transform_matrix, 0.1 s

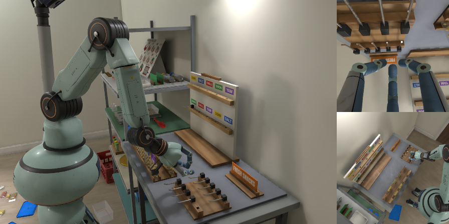R 410 -296 128, 75 3 -66, 34 84 42, 22, tips 0 -25 147, 20 12 147, 8 -5 130. Base. Camera 20 -1072 636, 35 88 -31, 92 -38 -4
matrix: -0.567 0.342 0.749 0.410 0.544 0.839 0.028 -0.296 -0.619 0.424 -0.662 0.128; gripper: 0.022; thumb: 0.000 -0.025 0.147; index: 0.020 0.012 0.147; middle: 0.008 -0.005 0.130
base: 0.000 0.000 0.000

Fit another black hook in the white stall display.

matrix: -0.567 0.346 0.748 0.387 0.544 0.839 0.024 -0.341 -0.619 0.420 -0.664 0.116
